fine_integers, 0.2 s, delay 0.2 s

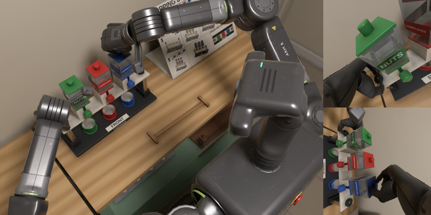R 558 28 293, 36 -32 -87, 71 70 3, 4, tips 15 34 122, 16 62 123, 7 43 71, -10 40 63, -21 39 57. L 549 282 149, 0 0 -100, -100 -3 0, 42, tips 15 -18 124, 24 -75 126, 6 -75 125, -10 -40 66, -21 -39 60. Base. Camera -15 331 905, 43 -36 -83, -65 -76 -1
55814,2780,29278,10365,24438,-2245,353,1467,3420,12213,1596,6210,12318,667,4336,7143,-991,4029,6309,-2090,3904,5682,54890,28245,14899,22477,-21867,-1,4211,1470,-1825,12404,2357,-7540,12564,635,-7532,12515,-967,-4040,6583,-2101,-3884,5986,0,0,0

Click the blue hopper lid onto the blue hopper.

55759,2794,32198,11204,25382,-1799,549,1496,3247,12336,1570,6422,12455,674,4334,6675,-991,4029,6019,-2038,3903,5413,54908,28263,14864,22473,-21862,-12,4212,1479,-1816,12405,2358,-7561,12566,633,-7495,12519,-972,-4062,6575,-2077,-3877,5989,4,1,-3
